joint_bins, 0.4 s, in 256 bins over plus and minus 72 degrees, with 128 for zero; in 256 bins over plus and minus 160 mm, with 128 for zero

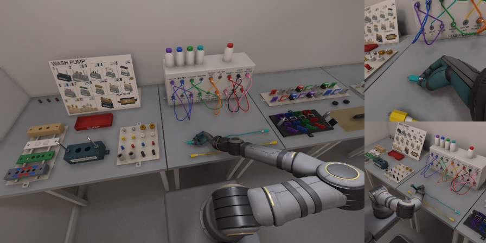R joints 97 73 60 135 12 5 -44, 404 15 9, 6 80 -59, 99 -13 -7, 0, tips 13 30 104, 14 46 105, 6 37 61. Torso joints 568. Base. Head -10 51. Camera 14 145 675, 62 -11 -78, -17 -98 0

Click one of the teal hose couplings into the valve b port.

128 128 128 128 128 128 128 0 128 128 128 128 127 128 128 128 126 128 128 128 128 128 128
